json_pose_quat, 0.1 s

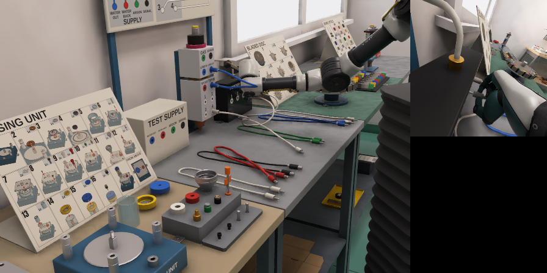R 383 -685 74, 7 -39 -92, -71 -67 23, 1, tips 16 35 106, 18 58 109, 7 45 62, -10 43 56, -22 42 51. Base. Camera 905 1006 548, -18 -92 -34, -98 20 -4
{"arm": {"position": [0.383, -0.685, 0.074], "rotation": [0.171, 0.906, -0.372, 0.109], "gripper": 0.001, "thumb": [0.016, 0.035, 0.106], "index": [0.018, 0.058, 0.109], "middle": [0.007, 0.045, 0.062], "ring": [-0.010, 0.043, 0.056], "little": [-0.022, 0.042, 0.051]}, "base": [0.000, 0.000, 0.000]}

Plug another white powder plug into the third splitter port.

{"arm": {"position": [0.384, -0.685, 0.072], "rotation": [0.170, 0.907, -0.370, 0.109], "gripper": 0.000, "thumb": [0.021, 0.058, 0.091], "index": [0.024, 0.034, 0.091], "ring": [-0.010, 0.043, 0.055]}}
